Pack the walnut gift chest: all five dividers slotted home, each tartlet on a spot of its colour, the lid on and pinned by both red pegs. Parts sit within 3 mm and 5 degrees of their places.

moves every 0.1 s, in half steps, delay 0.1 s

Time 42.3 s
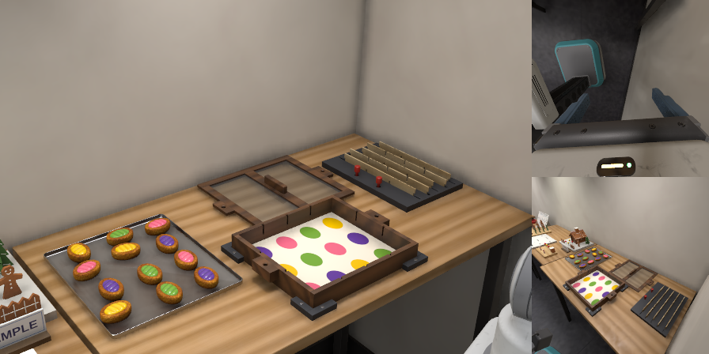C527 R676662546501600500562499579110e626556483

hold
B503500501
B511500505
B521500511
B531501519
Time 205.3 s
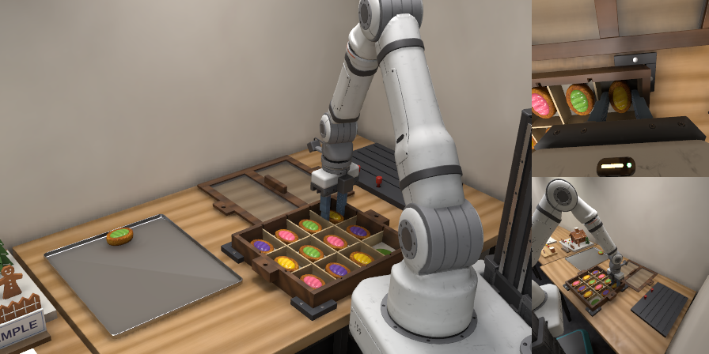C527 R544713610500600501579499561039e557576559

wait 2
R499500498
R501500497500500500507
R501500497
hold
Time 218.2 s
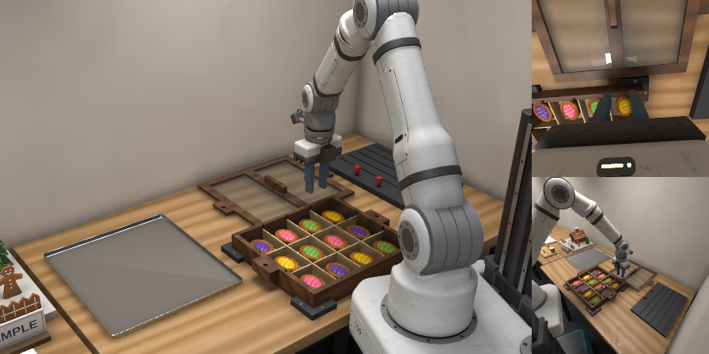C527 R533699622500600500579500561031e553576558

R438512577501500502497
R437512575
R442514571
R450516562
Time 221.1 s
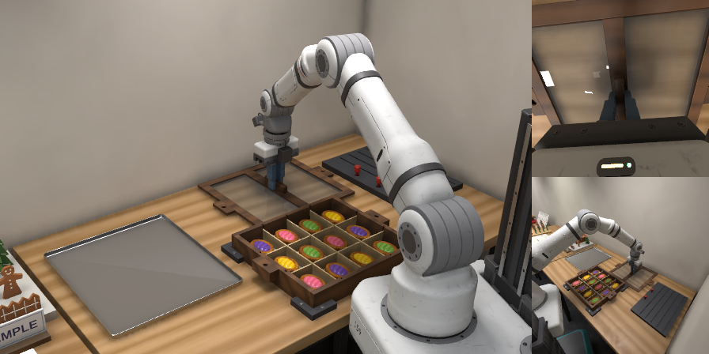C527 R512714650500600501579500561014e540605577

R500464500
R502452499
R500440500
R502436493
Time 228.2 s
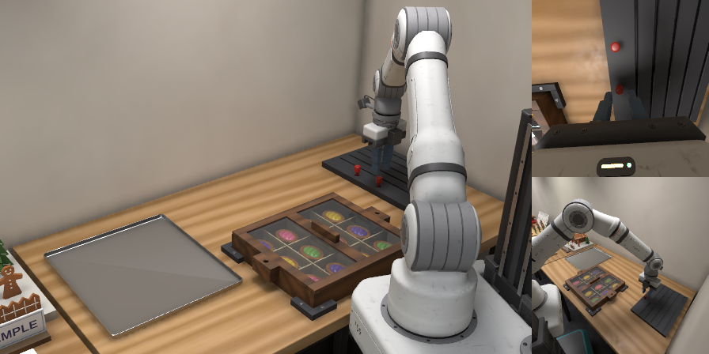C527 R579702652499600501579500561028e576590575

R497532499
R499526498
R499520498
R500516500
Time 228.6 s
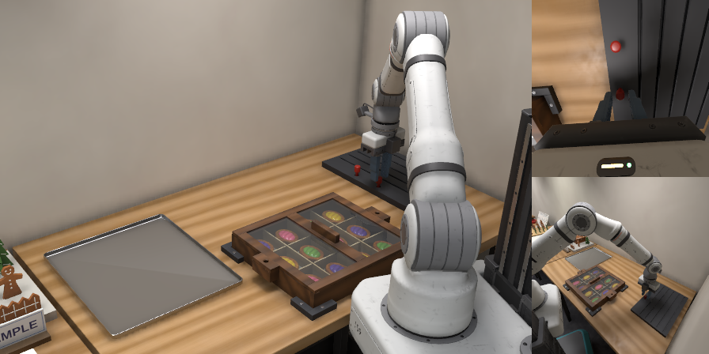C527 R578708651499600501579500561028e576593577

hold
R500502500
R500500500500500500472
R500500500
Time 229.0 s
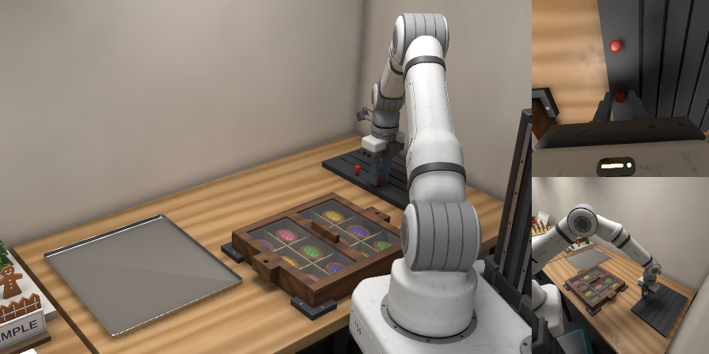C527 R578710651499600501579500561028e576594577

hold
hold
hold
hold
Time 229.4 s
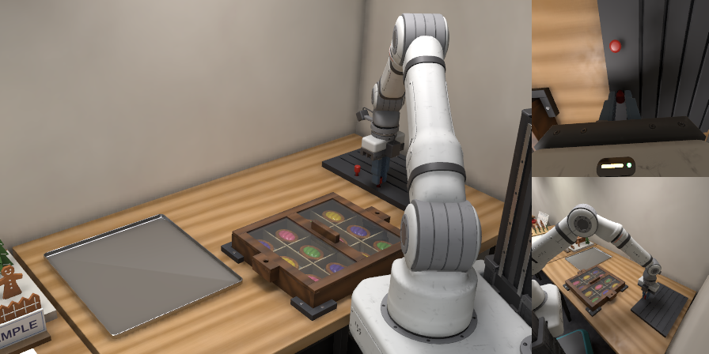C527 R578710651499600501579500561014e576594577

R500498500
R500490500
R500480500
R500468500
R500460500
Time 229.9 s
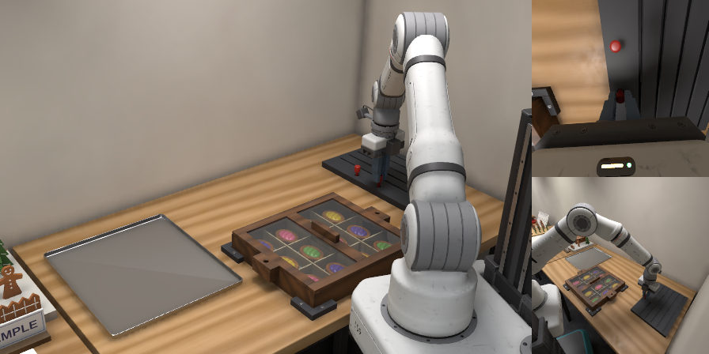C527 R578708651499600501579500561014e576593577

R500454500
R499452496
R496448476
R491448450
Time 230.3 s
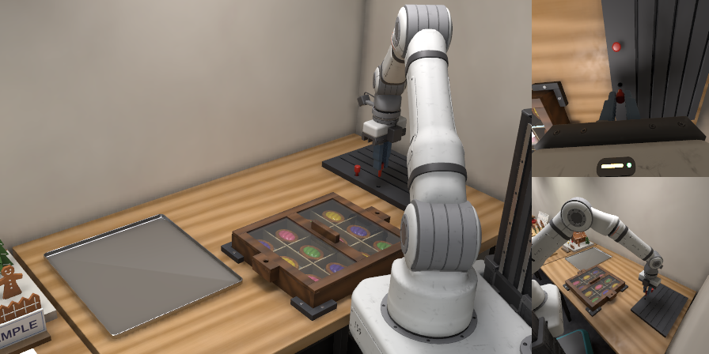C527 R578699651499600501579500561014e576588573

R486458424
R482474407
R480488401
R481494398
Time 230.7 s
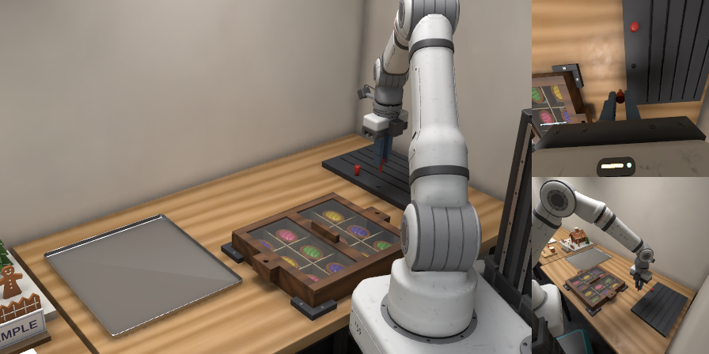C527 R575690636499600501579500561014e574576561

R481502398
R481506398
R483512409
R486518422
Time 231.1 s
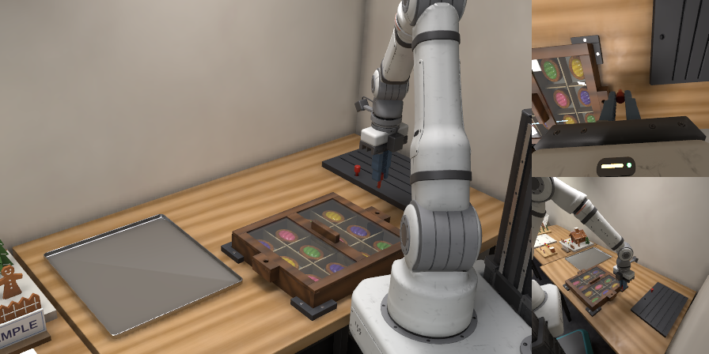C527 R571690614499600501579500561014e572566547

R490518446
R494514470
R497508486
hold
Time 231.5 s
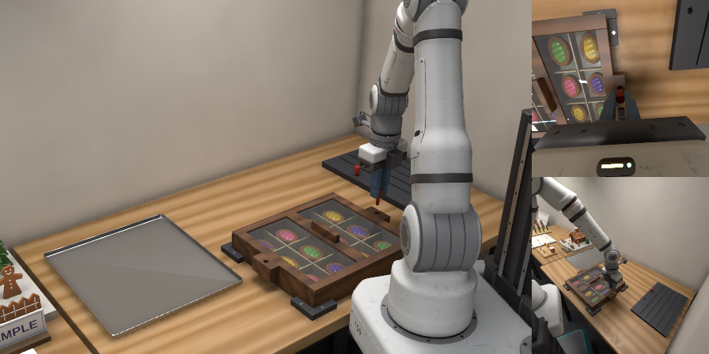C527 R569693601499600501579500561014e571563542

R500500500
hold
R500502500
R501510502
R503518501501500497500
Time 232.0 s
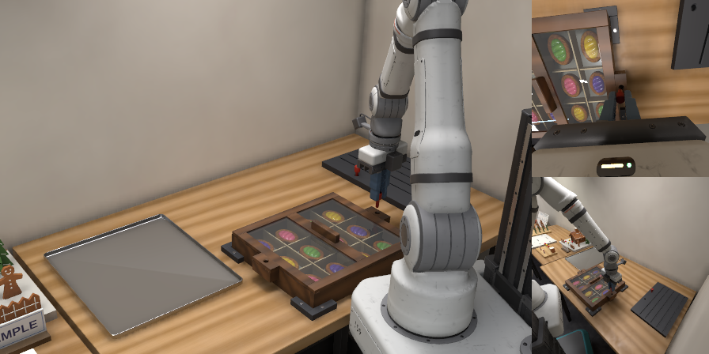C527 R569694601499600501579500561014e571563542

R503522503
R500522500500500500500
R500522500
R500520500
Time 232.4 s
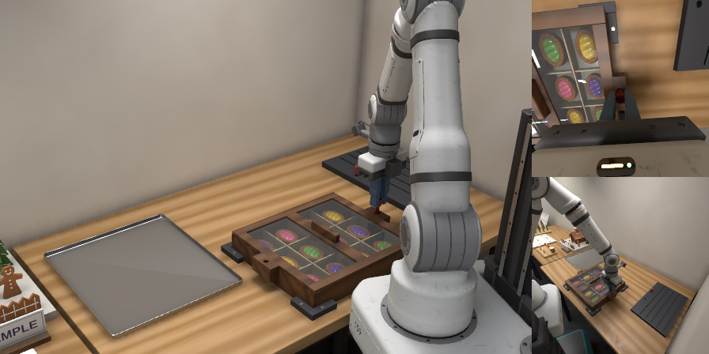C527 R569699601500600501579499561014e571565545

R498516501
hold
hold
R500508500
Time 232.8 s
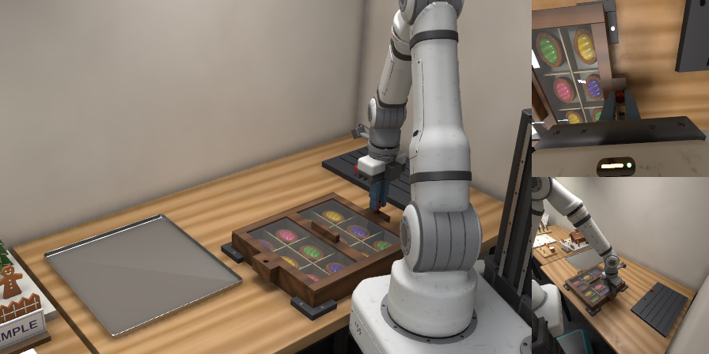C527 R569700601500600501579499561014e571566547

R500508500500500500510
R500508500500500500508
hold
hold
R500498500
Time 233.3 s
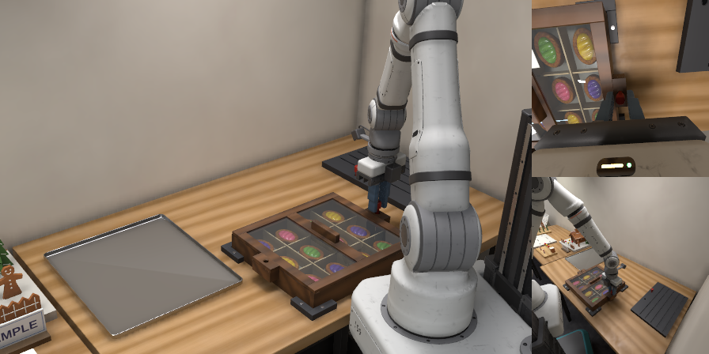C527 R569701601500600501579499561022e571566547

R500484500
R500472500
R500466500
R500470500
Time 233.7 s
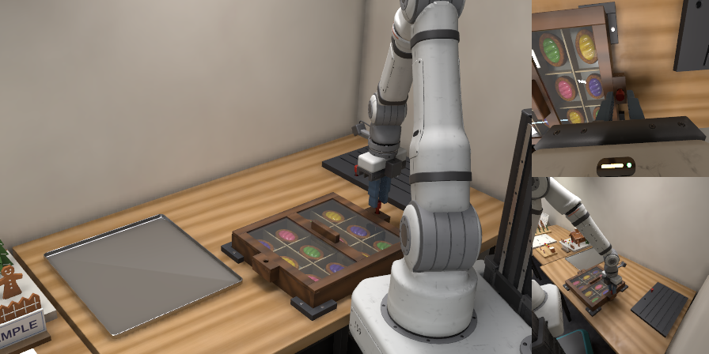C527 R569697601500600501579499561022e571565545

R500482500
hold
hold
R500500500500500500478
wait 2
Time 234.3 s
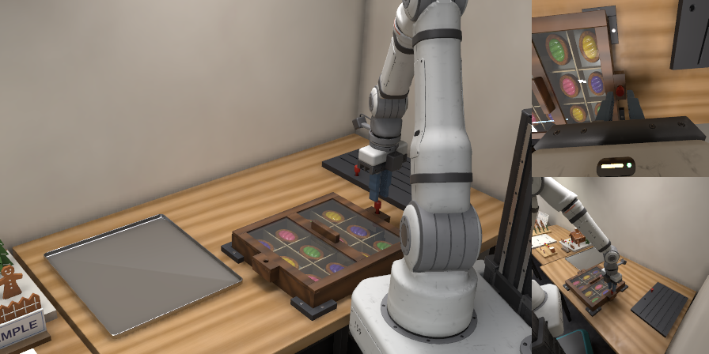C527 R569694601500600501579499561022e571563542

hold
hold
hold
R500502500
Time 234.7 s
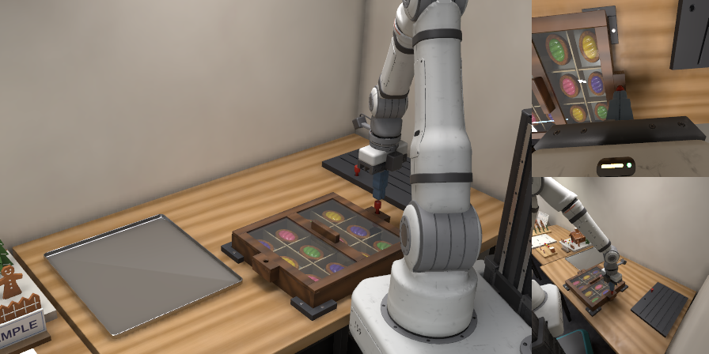C527 R569694601500600501579499561000e571563542

R500512500
R500520500
R500526500
R500526500
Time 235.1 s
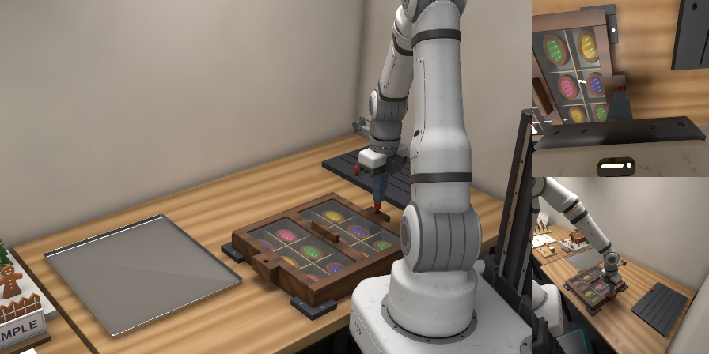C527 R569697601500600501579499561000e571564544

R500534500
R499534503
R500524500
hold
